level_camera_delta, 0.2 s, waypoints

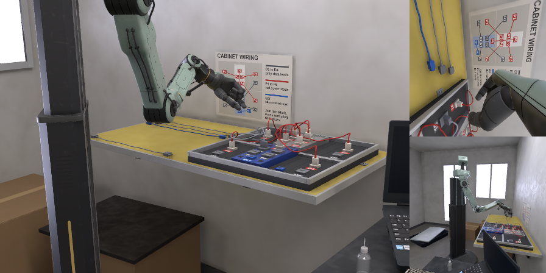R 135 378 1995, 66 66 -36, 46 2 89, 19, tips 19 29 148, 20 84 150, 8 52 89, -14 48 80. Base. Camera 531, -1 24 97, 100 2 0

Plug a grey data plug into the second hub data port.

R486510533501511499499t500501500i499500500m500500500r500500500 B500500500
